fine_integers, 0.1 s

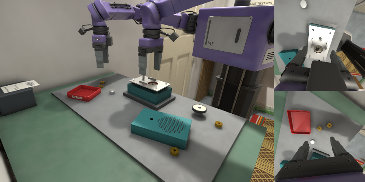R 633 -238 138, 0 0 -100, -59 -81 0, 72. L 498 -57 137, -1 1 -100, -96 -27 0, 80. Base. Camera 866 448 325, -47 -78 -42, -86 51 2
63266,-23759,13800,29830,-9780,-26,7165,49825,-5714,13666,-25006,18971,136,8049,0,0,0

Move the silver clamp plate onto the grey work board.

63248,-23791,13800,29831,-9779,-26,7165,50228,-6354,11811,-25005,18976,-33,8049,0,-1,-1
